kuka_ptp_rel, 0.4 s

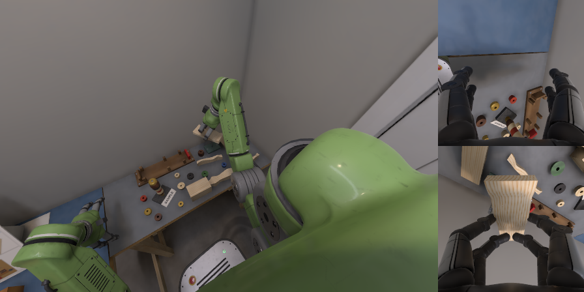R joints 20 -14 86 61 131 153 -12, 529 -291 192, 37 13 -92, -45 89 -5, 50, tips 18 -32 147, 18 34 147, -18 10 141, -18 -10 141. L joints 3 -21 35 125 124 143 -64, 445 217 95, 49 3 -87, 87 -9 48, 126, tips 18 74 147, 18 -74 147, -18 -74 147, -18 74 147. Torso joints 672. Base. Camera 95 -46 674, 52 -38 -77, -59 -81 0

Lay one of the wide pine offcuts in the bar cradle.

R: PTP_REL {A1 -9.66, A2 3.52, A3 -6.29, A4 -0.70, A5 5.70, A6 -4.03, A7 -4.04}
R: GRIP(34.9)
R: SET_thumb({thumb_x 0.0, thumb_y 1.0, thumb_z 0.0})
R: SET_index({index_x 0.0, index_y -1.9, index_z -0.9})
R: SET_middle({middle_x 0.0, middle_y -1.3, middle_z -0.7})
R: SET_ring({ring_x 0.0, ring_y 1.3, ring_z -0.7})
